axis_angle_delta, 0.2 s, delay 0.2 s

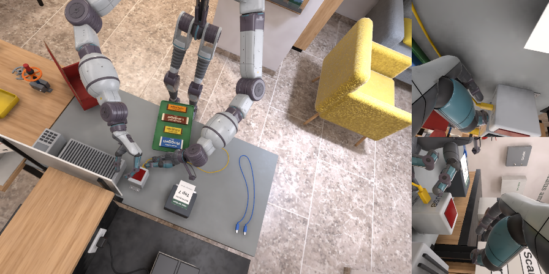R 921 42 958, 84 3 -55, 8 98 18, 31, tips 21 32 153, 30 84 154, 6 83 154. L 824 105 849, 57 -82 -6, 41 22 88, 10, tips 20 -35 153, 24 -77 153, 8 -54 87. Base. Camera 1127 294 1992, -44 1 -90, -35 92 18

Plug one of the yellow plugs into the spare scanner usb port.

right position: 0.0 0.0 -0.1; thumb: 0.0 0.0 0.0
left position: -0.1 0.0 -0.4; rotation: -0.62 0.79 0.00 0.2; gripper: 1.4; thumb: 0.1 0.0 0.0; index: -0.2 -1.2 0.1; middle: 0.0 0.0 0.5
base: 0.0 0.0 0.0
